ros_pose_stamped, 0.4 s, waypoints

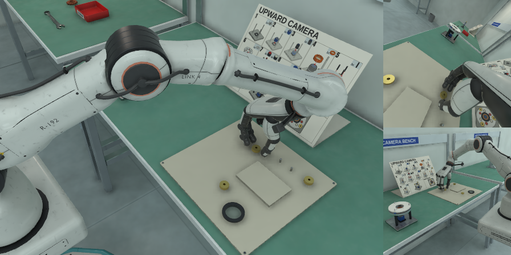R 687 -176 28, 0 0 -100, 8 100 0, 36, tips 22 37 177, 34 95 178, 9 95 178, -14 57 94, -30 56 85. Camera 101 -565 720, 48 56 -68, 76 -65 0
pose: {position: {x: 0.6871, y: -0.1764, z: 0.0276}, orientation: {x: -0.041, y: -0.999, z: -0.001, w: 0.001}}
gripper: {position: 0.0363}
thumb: {thumb_x: 0.0216, thumb_y: 0.0374, thumb_z: 0.1769}
index: {index_x: 0.0335, index_y: 0.0951, index_z: 0.1778}
middle: {middle_x: 0.0088, middle_y: 0.0949, middle_z: 0.1781}
ring: {ring_x: -0.0140, ring_y: 0.0571, ring_z: 0.0938}
little: {little_x: -0.0305, little_y: 0.0556, little_z: 0.0847}

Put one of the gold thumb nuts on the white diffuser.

pose: {position: {x: 0.6873, y: -0.1761, z: 0.0216}, orientation: {x: -0.037, y: -0.999, z: 0.002, w: -0.002}}
gripper: {position: 0.0365}
thumb: {thumb_x: 0.0218, thumb_y: 0.0374, thumb_z: 0.1770}
middle: {middle_x: 0.0088, middle_y: 0.0943, middle_z: 0.1778}
ring: {ring_x: -0.0141, ring_y: 0.0571, ring_z: 0.0940}
little: {little_x: -0.0300, little_y: 0.0555, little_z: 0.0853}
